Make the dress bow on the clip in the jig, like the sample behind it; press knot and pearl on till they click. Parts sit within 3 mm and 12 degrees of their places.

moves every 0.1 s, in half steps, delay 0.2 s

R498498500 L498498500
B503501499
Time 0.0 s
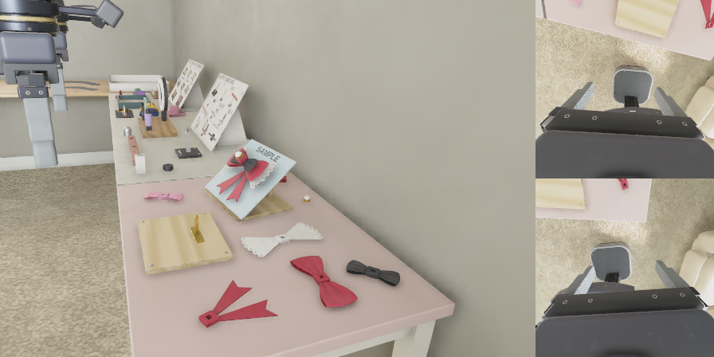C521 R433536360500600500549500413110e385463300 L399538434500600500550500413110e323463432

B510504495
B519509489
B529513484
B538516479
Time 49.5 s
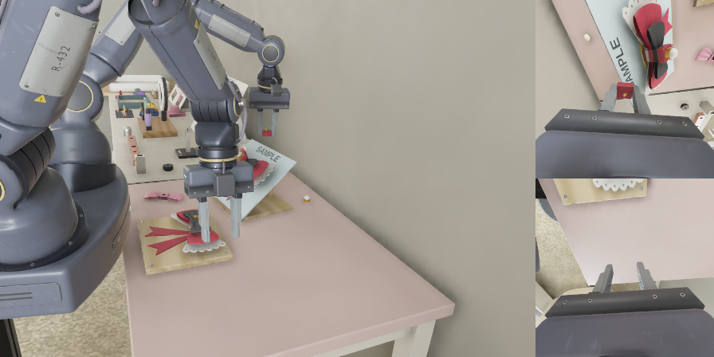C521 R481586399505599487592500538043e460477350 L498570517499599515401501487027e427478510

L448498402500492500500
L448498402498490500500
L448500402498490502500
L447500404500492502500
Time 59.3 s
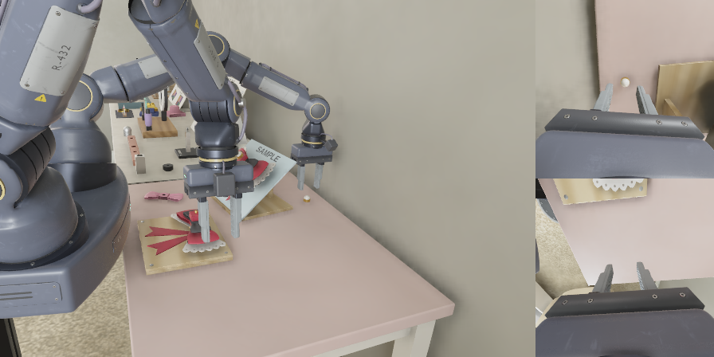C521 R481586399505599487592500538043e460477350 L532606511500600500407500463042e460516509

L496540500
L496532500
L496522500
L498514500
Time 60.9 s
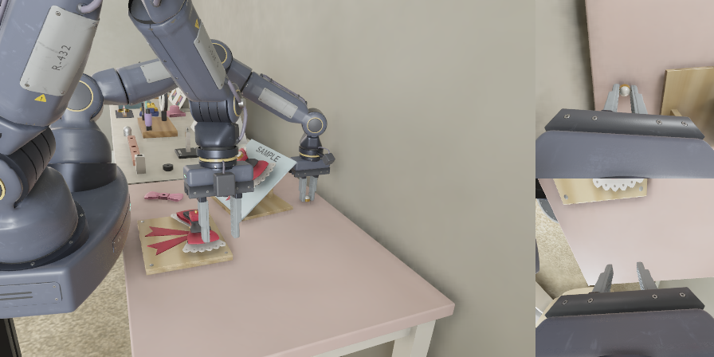C521 R481586399505599487592500538043e460477350 L531615511500600500407500462019e461521509

L495404493
L494440495500500502500
L496476498
hold
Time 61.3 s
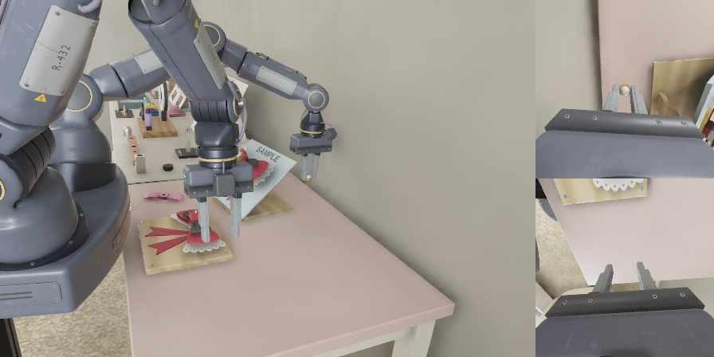C521 R481586398505599487592500538043e460477350 L531597510501600501407501462019e458510509

hold
hold
hold
L496470500
L494438497
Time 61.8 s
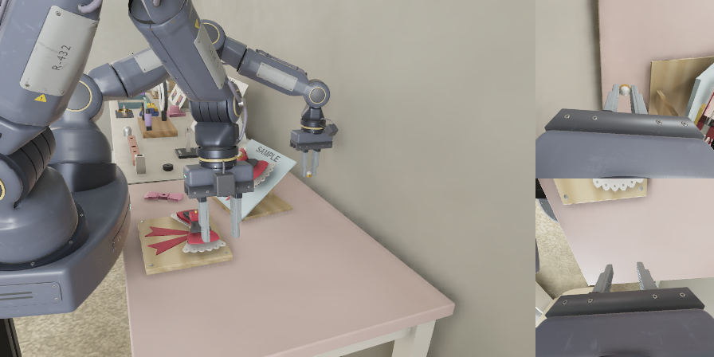C521 R481586399505599487592500538043e460477350 L531596510500600500407500462019e457509509

L485416486
L474412477
L457418463
L443434450
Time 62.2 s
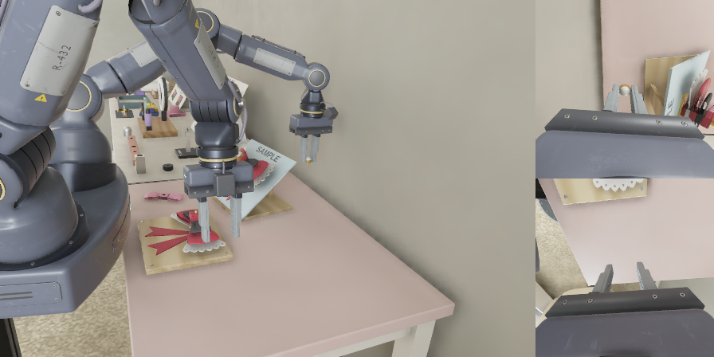C521 R481586399505599487592500538043e460477350 L529583508500600500407500462019e454503508

L432460441
L426478436
L424490434
L422496434e456462496
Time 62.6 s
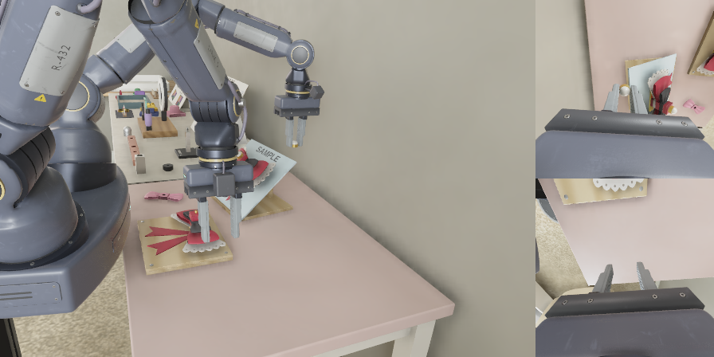C521 R481586398505599487592500538043e460477350 L516571497500600501407501462019e444488506

L421498432
L423500432
L425500432
L423498430
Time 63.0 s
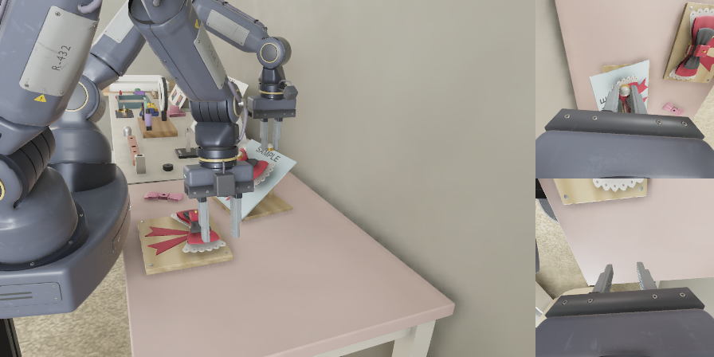C521 R481586399505599487592500538043e460477350 L500570482500600501407501462019e433478505

L423498432
L422500434
L422502434
L424508434
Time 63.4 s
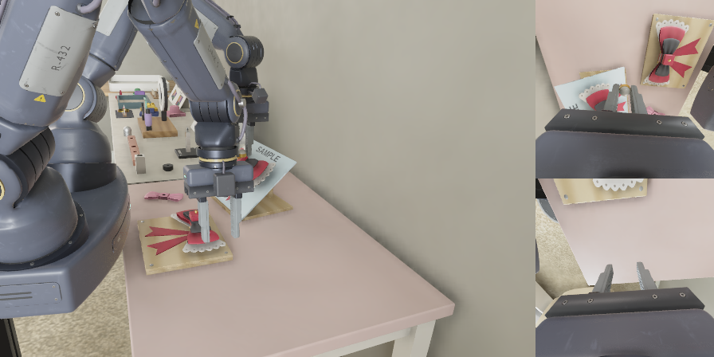C521 R481586398505599487592500538043e460477350 L483570467500600501407500462019e425472501

L428526436
L435546443
L450566457498500500500
L465578470
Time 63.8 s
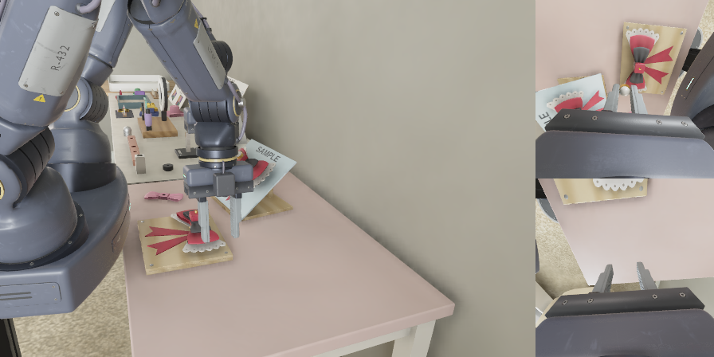C521 R481586398505599487592500538043e460477350 L468574454500600501407501462019e421468496

L480572484
L491556493
L496540498
L498524500
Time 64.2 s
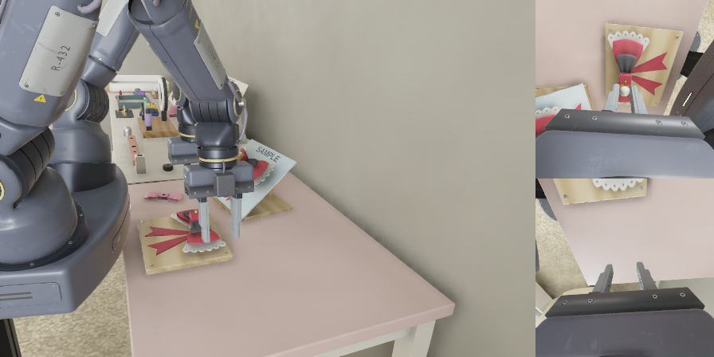C521 R481586398505599487592500538043e460477350 L461590448500600500407500462019e431471490

L498512500
hold
hold
hold
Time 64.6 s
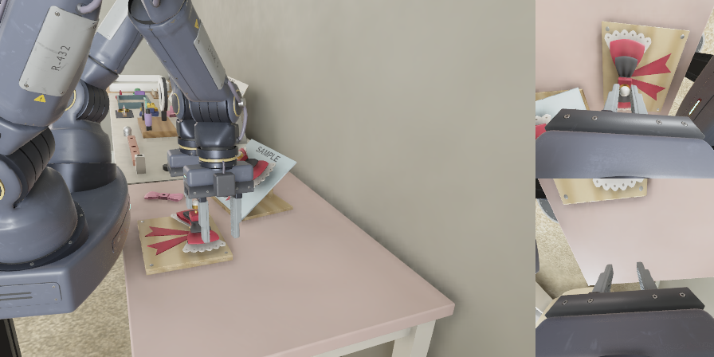C521 R481586398505599487592500538043e460477350 L461595448500600500407500462019e436473488

L498500502
hold
L498504504
L498506502
L498508500
L498508500
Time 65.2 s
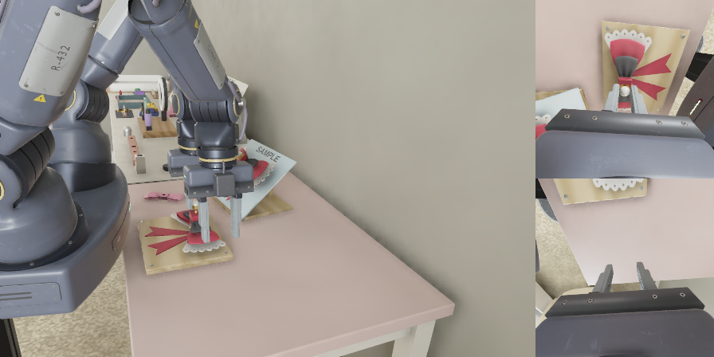C521 R481586398505599487592500538043e460477350 L461595448500600500407500462019e437474488

L498508502
L498508502
L498508500
L498510500
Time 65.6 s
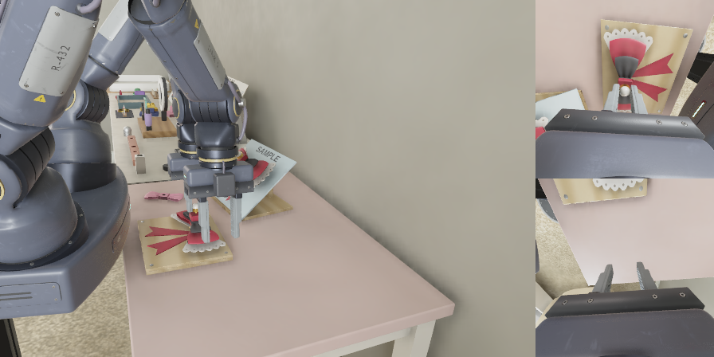C521 R481586398505599487592500538043e460477350 L461597448500600500407500462019e438474487

L498508500
L498510500
L498510500
hold
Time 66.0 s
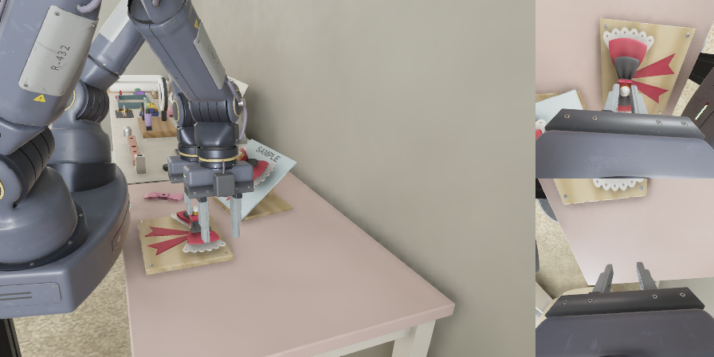C521 R481586398505599487592500538043e460477350 L461599448500600500407500462019e439475486

L498508500
L498502500
L498498500
L498494500
L498492500
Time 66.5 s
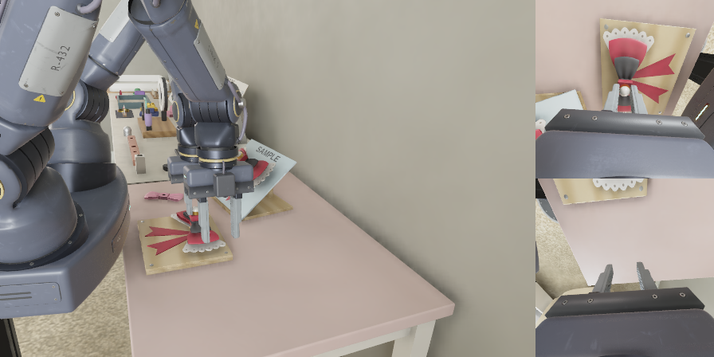C521 R481586398505599487592500538043e461477350 L461599448500600500408500462019e439475486

hold
hold
hold
L498500500
